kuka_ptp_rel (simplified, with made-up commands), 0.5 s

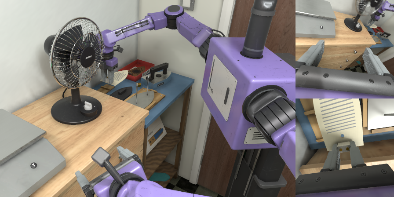R joints 125 70 40 92 -54 -91 -9, 492 -463 133, -3 -6 -100, -80 61 -1, 27. L joints 136 88 46 103 -6 -67 138, 511 301 321, 35 -87 -36, -87 -44 22, 94. Torso joints 814. Base. Camera 495 757 775, -14 -84 -52, -99 13 5

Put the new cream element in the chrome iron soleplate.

R: PTP_REL {A1 13.84, A2 18.18, A3 -1.28, A4 22.99, A5 2.59, A6 -22.03, A7 22.59}
R: GRIP(0.1)
L: PTP_REL {A1 -0.01, A2 -0.05, A3 -0.01, A4 0.00, A5 0.00, A6 0.04, A7 -0.01}
